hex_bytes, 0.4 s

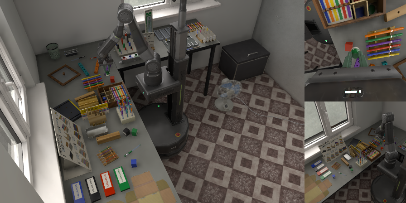R -385 1389 1675, 0 100 1, -97 0 -25, 20. Base. Camera 1514, -1 72 69, 100 2 0

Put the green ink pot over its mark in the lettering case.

A0D91F7AC80A7FC47DDFE800800800
